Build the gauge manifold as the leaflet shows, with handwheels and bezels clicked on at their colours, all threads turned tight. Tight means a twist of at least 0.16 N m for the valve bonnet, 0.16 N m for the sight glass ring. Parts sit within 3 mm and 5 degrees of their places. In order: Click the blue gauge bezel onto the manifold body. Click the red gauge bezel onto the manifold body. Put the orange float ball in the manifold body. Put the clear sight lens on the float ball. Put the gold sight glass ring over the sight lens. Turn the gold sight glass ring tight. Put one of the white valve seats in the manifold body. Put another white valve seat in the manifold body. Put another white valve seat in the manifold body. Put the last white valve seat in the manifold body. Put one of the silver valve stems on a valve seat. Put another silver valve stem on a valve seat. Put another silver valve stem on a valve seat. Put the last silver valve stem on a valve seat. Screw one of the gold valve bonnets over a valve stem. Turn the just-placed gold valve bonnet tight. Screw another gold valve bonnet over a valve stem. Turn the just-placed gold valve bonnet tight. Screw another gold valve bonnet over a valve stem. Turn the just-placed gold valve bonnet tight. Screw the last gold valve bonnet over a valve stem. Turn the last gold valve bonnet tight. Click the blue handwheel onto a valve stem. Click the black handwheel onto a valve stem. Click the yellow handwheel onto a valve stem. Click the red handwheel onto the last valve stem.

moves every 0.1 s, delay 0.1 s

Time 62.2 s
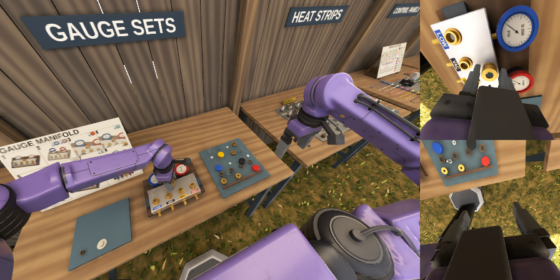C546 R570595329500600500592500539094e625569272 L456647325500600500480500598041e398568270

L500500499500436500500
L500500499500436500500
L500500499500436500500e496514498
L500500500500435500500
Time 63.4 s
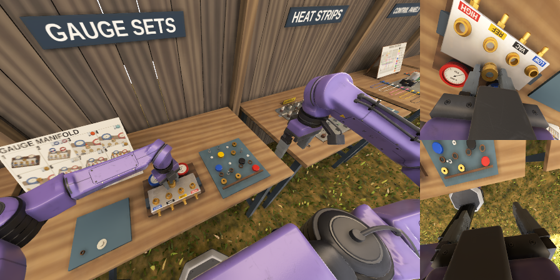C546 R570595329500600500592500539094e625569272 L456646325500600500445501416041e395580268

L500500500500435500500
L500500500499435500500
L500500500499436500500
L500500499500435500500
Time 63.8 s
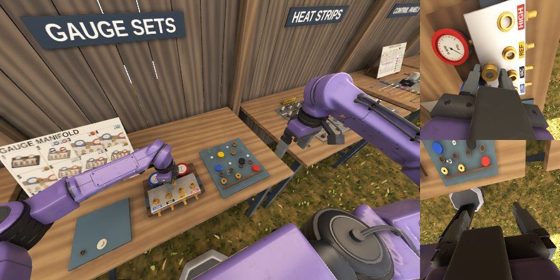C546 R570595329500600500592500539094e624569272 L456647325500600500521500402041e396585267

L500500499500435500500
L500500500500435500500e502520497
L499500500500445500500
L499501500500466500500
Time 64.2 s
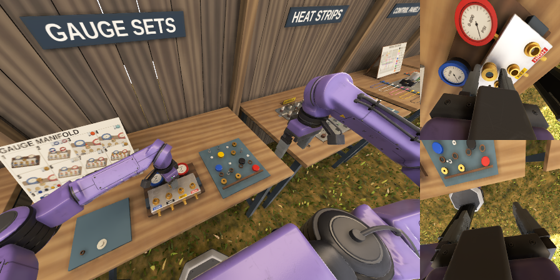C546 R570595329500600500592500539094e624569273 L456646325500600500584500446041e396591266

L500500500
hold
hold
hold
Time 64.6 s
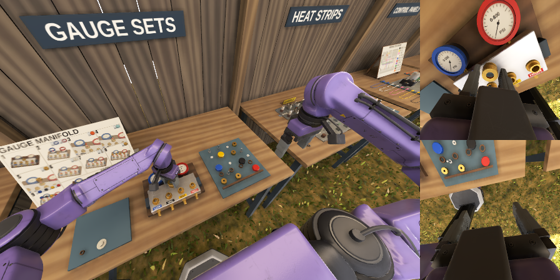C546 R570595329500600500592500539094e624569273 L456646325500600500593500464041e396592266

L500500500500500500460
hold
hold
hold
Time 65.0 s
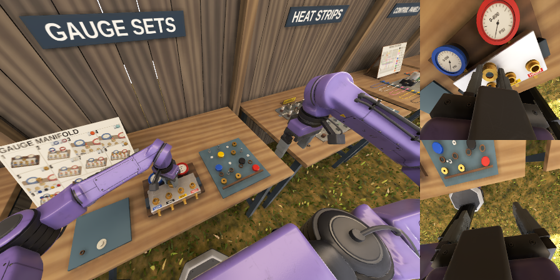C546 R570595329500600500592500539094e624569273 L456646325500600500593500464032e396592266

L500500500500510500500
L500500500500531500500
L500500500500550500500
L500500500500561500500
L500500500500564500500
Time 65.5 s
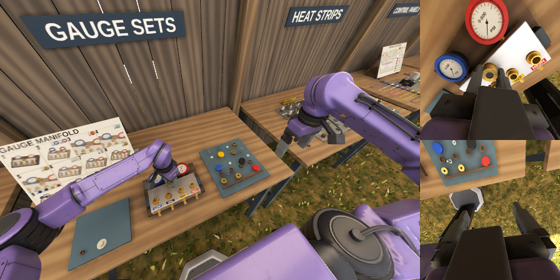C546 R570595329500600500592500539094e625569273 L456646325500600500572500431032e396588267

L500500500500565500500
L500500500500565500500
L500500500500565500500
L500500500500565500500
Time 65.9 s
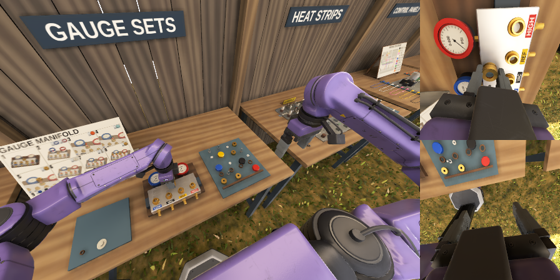C546 R570595329500600500592500539094e625569273 L456646325500600500503500400032e396583268

L500500500500565500500
L500500500500565500500
L500500500501565500500
L500500500501565500500
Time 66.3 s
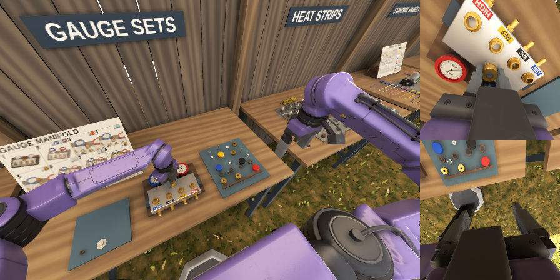C546 R570595329500600500592500539094e624569273 L456646325500600500431500428032e396578269

L500500500501565500500
L500500500500564500500
L500500500500564500500e501493501
L500500500500564500500
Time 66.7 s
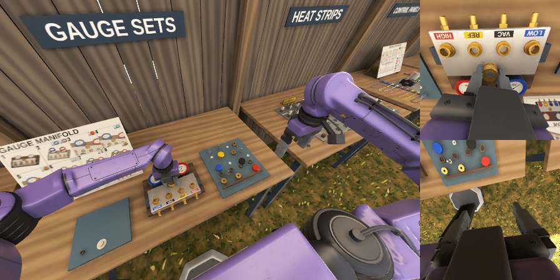C546 R570595329500600500592500539094e625569273 L456646325500600500400500498032e397573269

L500500500500565500500
L500500500500565500500
L500500500500565500500
L500500500500565500500
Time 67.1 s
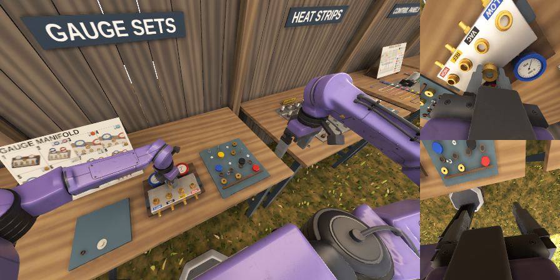C546 R570595329500600500592500539094e625569273 L456647325500600500428500569032e397571269

L500500500500565500500
L500500500500565500500
L500500500500565500500
L500500500500565500500
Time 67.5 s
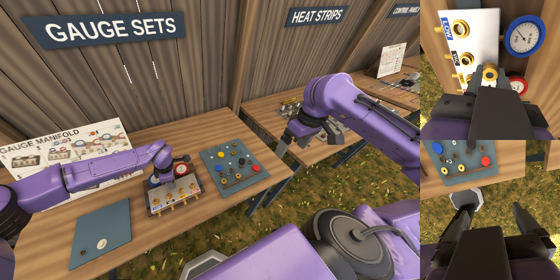C546 R570595329500600500592500539094e625569272 L456647325500600500498500600032e398567270

L500500500500565500500
L500500500500565500500
L500500500500565500500
L500500500500565500500
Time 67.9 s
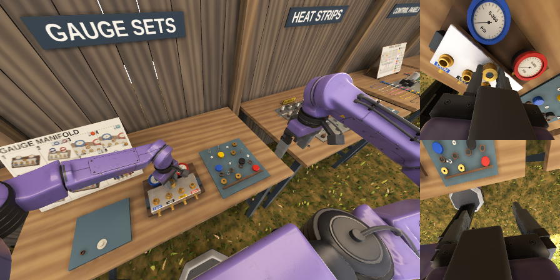C546 R570595329500600500592500539094e625569272 L456647325500600500569500572032e399564270

L500500500500565500500
L500500500500555500500
L500500500500534500500
hold
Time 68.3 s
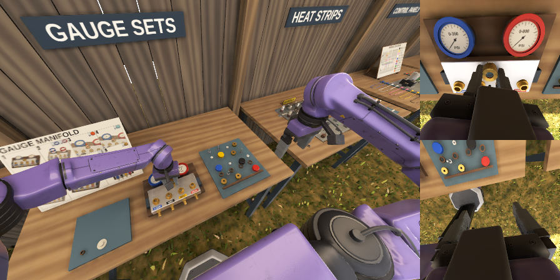C546 R570595329500600500592500539094e625569272 L456647325500600500600500507032e400562270

L500500500500503500500
hold
hold
L500500500500500500510
L500500500500500500509
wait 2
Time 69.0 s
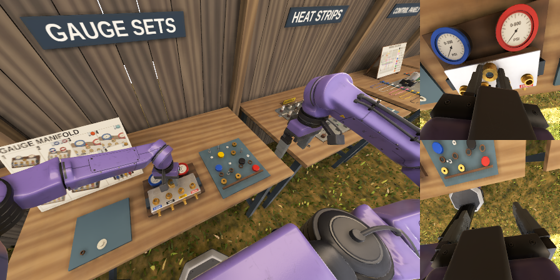C546 R570595329500600500592500539094e625569272 L456647325500600500600500501032e400562270

hold
hold
L499500500500490500500
L499500500500470500500
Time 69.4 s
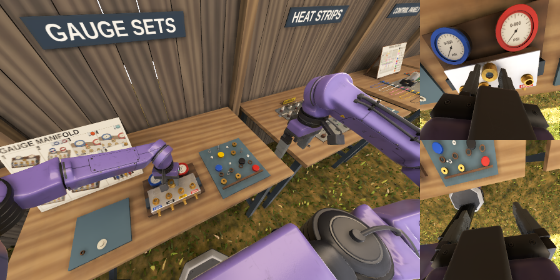C546 R570595329500600500592500539094e624569272 L456647325500600500600500503041e400562270

L500500500500450500500e497507499
L500500500500438500500
L500500500500435500500
L500500500500435500500
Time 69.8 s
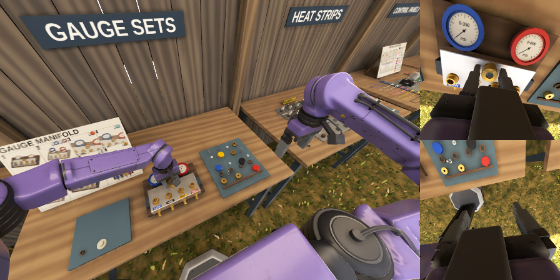C546 R570595329500600500592500539094e624569273 L456647325500600500577500564041e399564270

L500500499500436500500
L500499500500436500500
L500500499500435500500
L500500500500435500500
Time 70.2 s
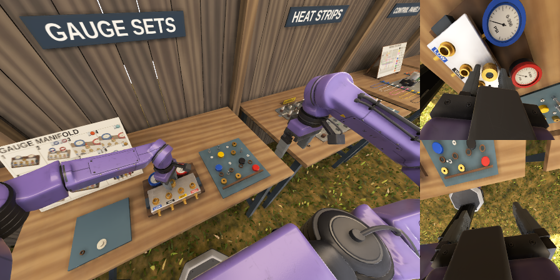C546 R570595329500600500592500539094e624569273 L456647325500600500509500600041e399566270

L500500500501435500500e495513498
L500500500500435500500
L500500500500435500500
L500500500500435500500
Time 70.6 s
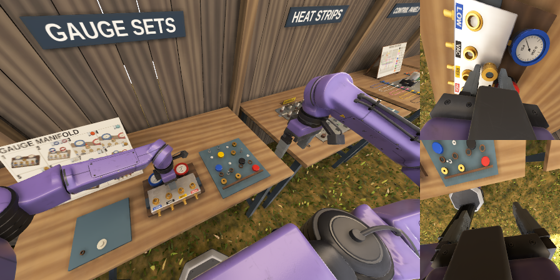C546 R570595329500600500592500539094e625569273 L456647325500600500436500577041e397571269

L500500500500436500500
L500500499500436500500
L500500500500435500500
L499500500500435500500
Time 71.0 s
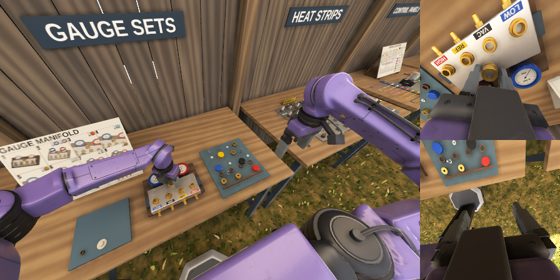C546 R570595329500600500592500539094e624569272 L456647325500600500400500509041e396574269

L500500500500435500500
L500500500500435500500
L500500499500435500500
L500500500500435500500
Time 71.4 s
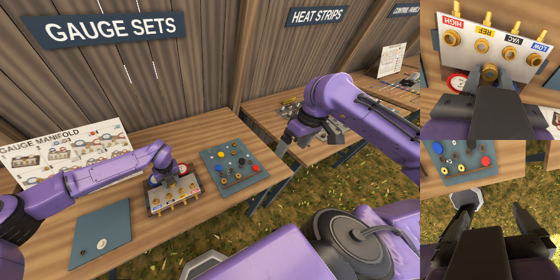C546 R570595329500600500592500539094e624569272 L456647325501600500424500436041e396578268

L500500500500436501500
L500500500500436500500
L500500499500436500500
L500500500500435500500e500519497
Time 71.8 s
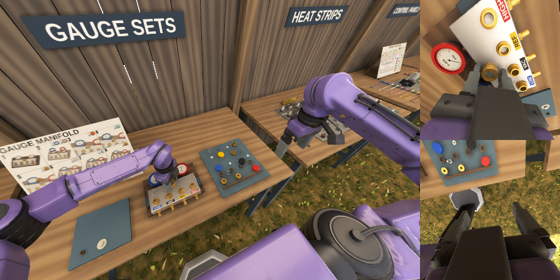C546 R570595329500600500592500539094e624569272 L456647325500600500491500400041e395582268

L500500500500435500500
L500501500500435500500
L500500500500435500500
L500500500500435500500
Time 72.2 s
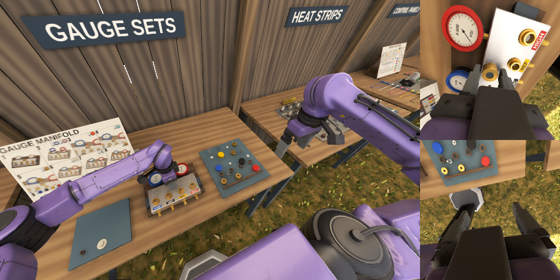C546 R570595329500600500592500539094e625569272 L456647325500600500564500424041e396589267

L500500500500445500500
L500500500500466500500
hold
hold
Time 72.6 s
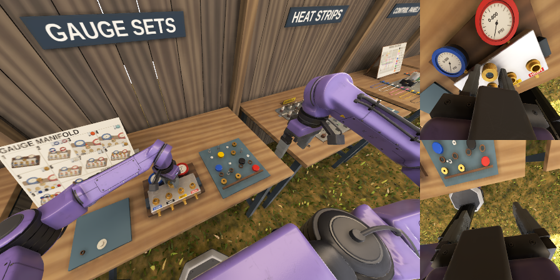C546 R570595329500600500592500539094e625569272 L456647325500600500593500464041e397592266

hold
L500500499500500500460
hold
hold
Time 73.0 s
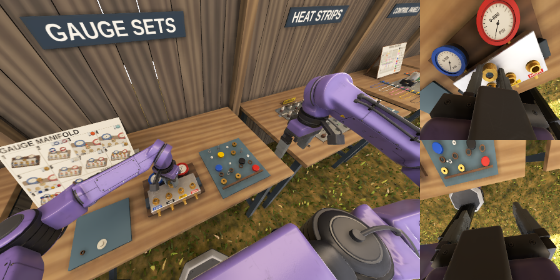C546 R570595329500600500592500539094e624569272 L456647325500600500593500464031e396592266

hold
L499500499500503500500
L500500499500521500500
L500500499500543500500
L500500499500560500500
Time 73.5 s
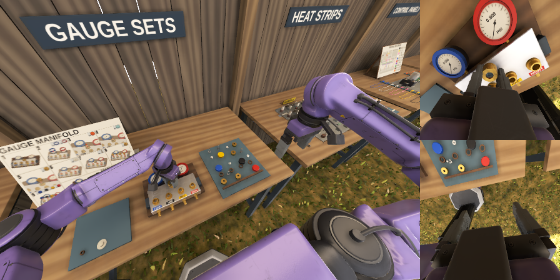C546 R570595329500600500592500539094e624569272 L456647325500600500584500445031e396591266

L499500500500567500500
L499500500500568500500
L499500500500568500500
L499500500500568500500
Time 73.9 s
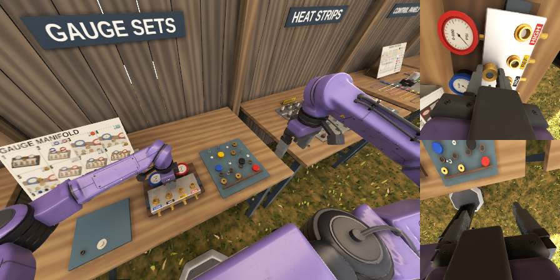C546 R570595329500600500592500539094e624569273 L456647325500600500518500402031e395585267

L499500500500568500500
L499500500500568501500
L499500500500568501500
L499500500500568501500e501488502
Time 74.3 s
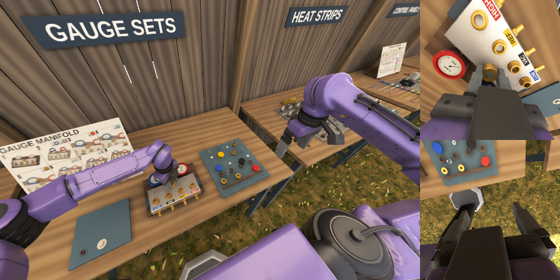C546 R570595329500600500592500539094e624569273 L456647325500600500440500420031e396579268

L499500500500568500500
L499500500500568500500
L499500500500568500500
L500500500500568500500
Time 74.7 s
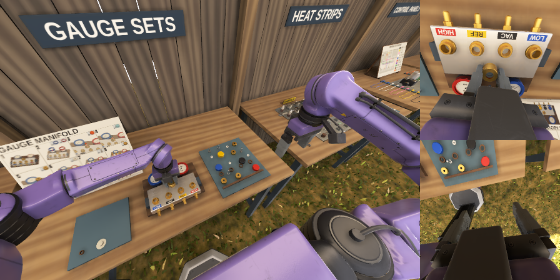C546 R570594329500600500592500539094e624569273 L456646325500600500400500490031e396574269

L500500500501568500500
L500500500501568500500
L500500500500568500500
L500500500500567500500
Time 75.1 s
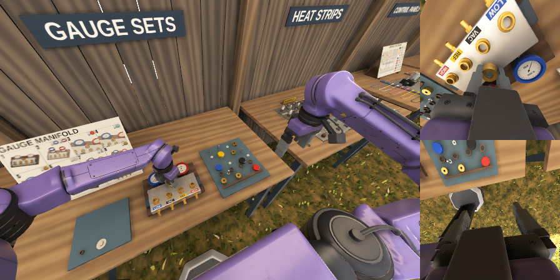C546 R570594329500600500592500539094e625569273 L456646325500600500425500566031e397570269

L500500500500568500500
L500500500500568500500
L500500500500568500500
L500500500500568500500
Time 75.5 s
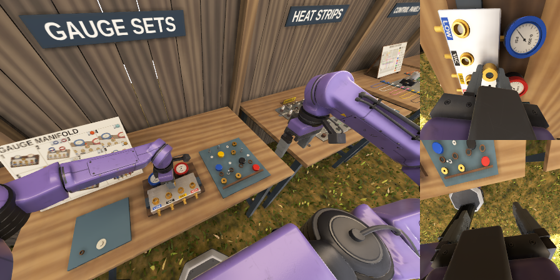C546 R570594329500600500592500539094e624569273 L456646325500600500498500600031e398566270

L500500500500568500500
L500500500500568500500
L500500500500566500500
L500500500500554500500
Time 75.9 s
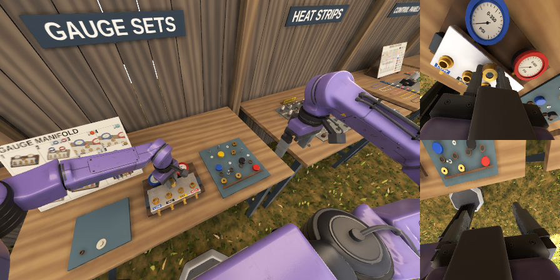C546 R570594329500600500592500539094e624569273 L456646325500600500571500570031e399564270

L500500500500539500500
L500500500500528500500
L500500500500524500500
L500500499500523500500
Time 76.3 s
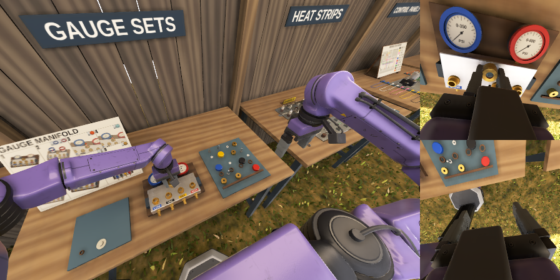C546 R570594329500600500592500539094e624569273 L456646325500600500594500535031e400562270

L500500499500522500500
L500500500500523500500
L500500500500523500500
L499500500500518500500
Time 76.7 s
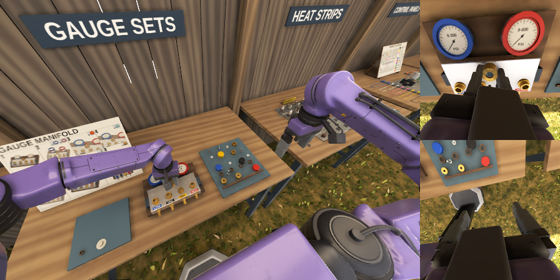C546 R570594329500600500592500539094e624569273 L456646325500600500599500510032e400562270

hold
hold
hold
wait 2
R496502511500500500460 L500500500500501500518
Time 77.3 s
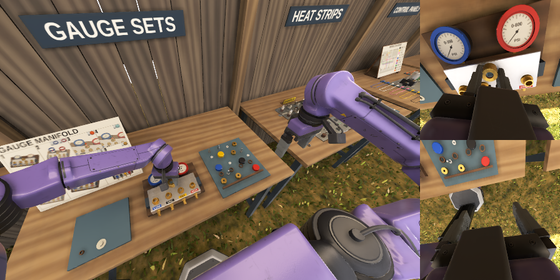C546 R570594329500600500592500539094e624569273 L456646325500600500600500503032e400562270

R491505524500500500460
R485515539500500500460
R482526547500499500466
R482537549
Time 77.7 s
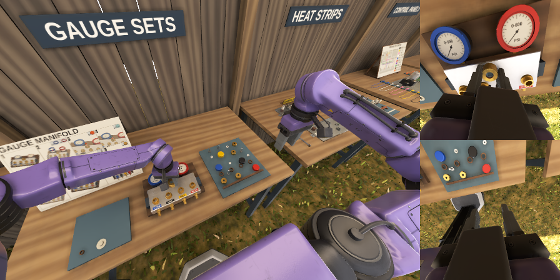C546 R566598340500600499592500539024e622571284 L456646325500600500600500503050e400562270

R483544548
R483546548
R483546548501499500500 L500498499
R483548546 L499488499
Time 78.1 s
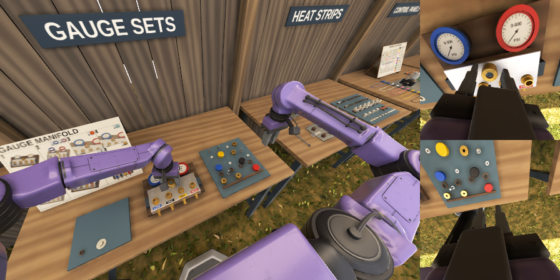C546 R560614357500600499592501540024e615574297 L456646325500600500600500502050e400562270

R485552542 L498475499500498500500
R488557534502499500500 L492459496500494500500
R491560527 L484450490500491500500
R493561519 L471451482500488500500
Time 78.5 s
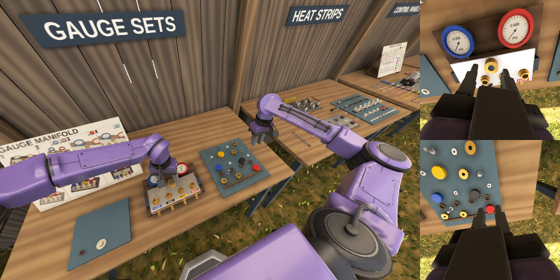C546 R555633370500600499591500541024e609579305 L454635324500600500600500508050e398555266

R495557513 L459459474500487500500
R497548507501499500500 L450471469500487500500
R498537503 L444481467499487500500e461495451
R499524501e498508500 L442490465499487500500
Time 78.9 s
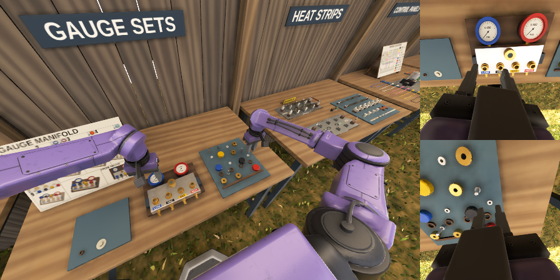C546 R554651373500600499591500542024e606583309 L438623315500600501597500523050e385549251

R500514500e499507499 L441496465499487500500
R500507500 L442499464499487500500
R500503500 L442500464499487500500
L441502465499487501500
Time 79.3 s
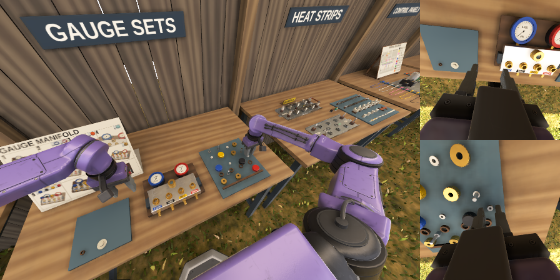C546 R554656374500600500591500542024e605586309 L418622303501600501593499538050e374552232

L442504465499487501500
L445506467499487501500
L451508470499489500500
L461512477500491501500
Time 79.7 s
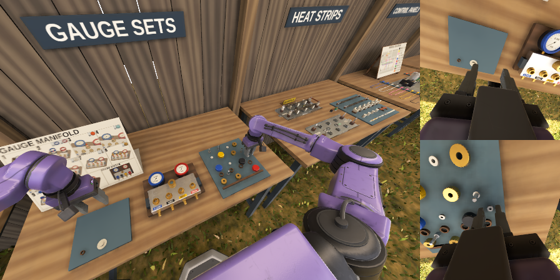C546 R554656374500600500591500542024e605586309 L399624291501600501586499551050e369558213

L472515483499493501500
L485512491
L493506496
hold
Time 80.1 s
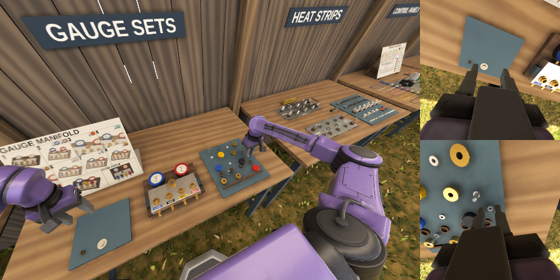C546 R554656374500600500591500542024e605586309 L392628287500600500583500556050e369562207

hold
hold
R500507500
R500513500
R500514499
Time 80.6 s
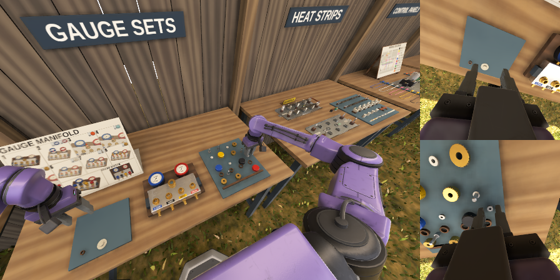C546 R554657374500600500591500542024e605586309 L391628287500600500583500556050e369562207

hold
R500502500
hold
hold
R500500500
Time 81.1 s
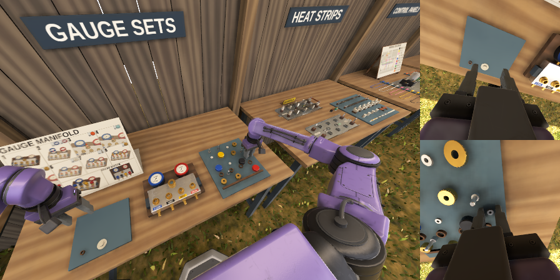C546 R554660374500600500591500542024e605587309 L391628287500600500583500556050e369562207

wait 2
R500500500500500500486
hold
R500500500
hold
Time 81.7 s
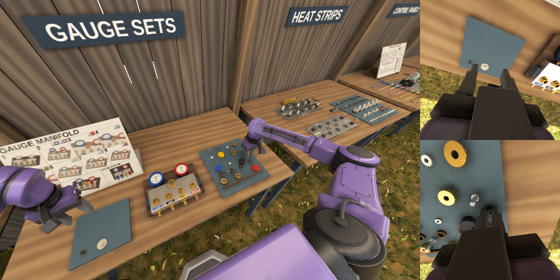C546 R554660374500600500591500542013e605587309 L391628287500600500583500556050e369562207

R500494500
R499483499500500500497
R495467497500500500506
R489453492
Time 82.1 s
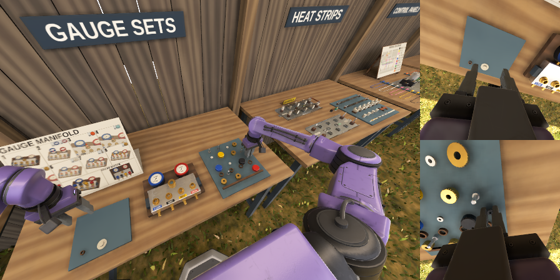C546 R554655373500600500591500542013e605585309 L391628287500600500583500556050e368562207

R478448486
R467451480
R457462474e493496508
R450473470e488500512
